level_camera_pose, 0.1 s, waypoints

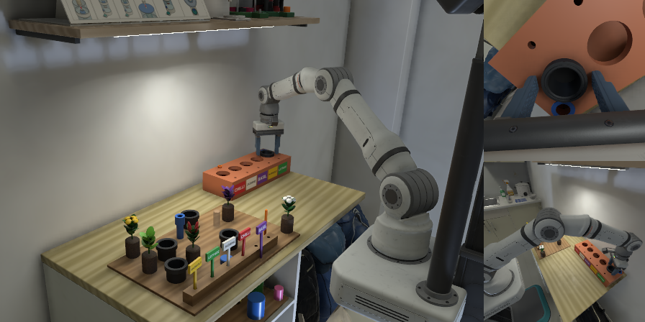R 119 580 1678, 1 100 0, -96 1 -27, 65. Base. Camera 665, 1 35 94, 100 -3 0
R530645670501600500404501473065 B500500500

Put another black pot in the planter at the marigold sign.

R528641667
